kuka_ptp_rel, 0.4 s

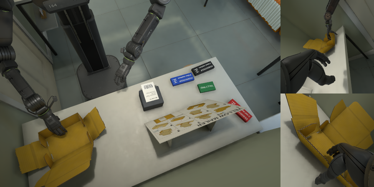R joints 23 38 -38 76 38 -41 10, 552 -271 795, 0 -1 -100, 97 24 0, 75, tips 13 -5 105, 17 82 106, 4 85 106, -11 85 102, -23 78 90. L joints 42 56 -84 107 39 -14 7, 442 123 862, 23 -17 -96, -48 84 -27, 37, tips 12 -15 104, 20 -64 106, 5 -64 105, -8 -33 56, -18 -33 50. Torso joints 823. Base. Camera 899 61 1740, -36 14 -92, 37 93 0

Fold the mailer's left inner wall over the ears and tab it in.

R: PTP_REL {A1 1.54, A2 0.22, A3 -1.29, A4 -2.84, A5 4.81, A6 1.62, A7 -5.57}
R: GRIP(60.8)
R: SET_thumb({thumb_x 0.1, thumb_y 3.6, thumb_z 0.5})
R: SET_index({index_x -0.1, index_y -5.2, index_z 0.5})
R: SET_middle({middle_x 0.1, middle_y -6.6, middle_z 0.2})
R: SET_ring({ring_x 0.0, ring_y -4.0, ring_z 0.0})
R: SET_little({little_x 0.8, little_y -7.6, little_z 0.8})
L: PTP_REL {A1 -5.10, A2 3.62, A3 3.81, A4 1.05, A5 0.65, A6 5.66, A7 2.98}
L: GRIP(39.6)
L: SET_index({index_x 0.3, index_y -0.5, index_z -1.0})
L: SET_middle({middle_x 1.0, middle_y 0.0, middle_z 0.0})
